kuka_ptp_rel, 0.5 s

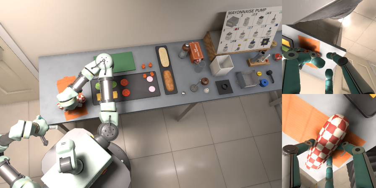R joints 108 48 -106 142 -127 103 89, 366 -217 45, 19 -10 -98, -87 45 -21, 54, tips 0 -48 146, 24 15 145, -24 16 145. L joints 78 9 -54 129 -145 143 160, 331 -28 128, 6 -29 -96, -20 94 -29, 9, tips 0 0 147, 16 -10 108, -17 -9 108. Torso joints 248. Base. Camera -150 -101 1374, 17 -32 -93, -75 -65 9

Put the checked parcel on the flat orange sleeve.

R: PTP_REL {A1 -1.42, A2 0.03, A3 -0.63, A4 0.69, A5 -1.73, A6 -0.24, A7 1.55}
R: GRIP(38.9)
